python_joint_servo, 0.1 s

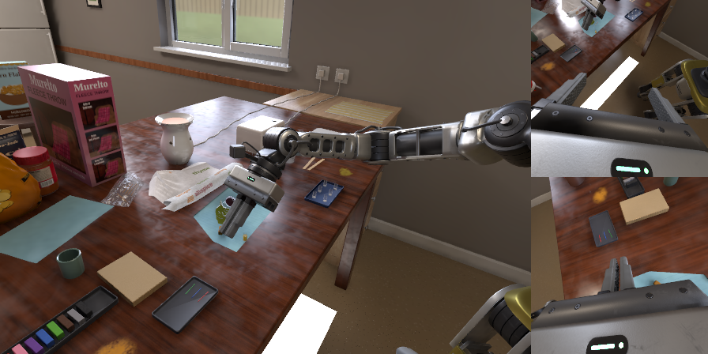R joints 28 60 -21 96 -99 58 -23, 537 -326 66, 58 42 -69, 59 -81 0, 5. L joints 65 39 -36 101 -68 91 -47, 418 88 250, -12 -78 -62, -96 25 -12, 110. Torso joints 436. Camera 601 158 447, -23 -85 -47, -97 23 6
right.servo_j([0.480, 1.049, -0.369, 1.681, -1.725, 1.015, -0.400])
right.gripper.move(0.005)
left.servo_j([1.135, 0.687, -0.629, 1.758, -1.178, 1.585, -0.822])
left.gripper.move(0.110)
torso.move(0.436)

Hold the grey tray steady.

right.servo_j([0.579, 0.923, -0.427, 1.551, -1.710, 1.036, -0.545])
right.gripper.move(0.007)
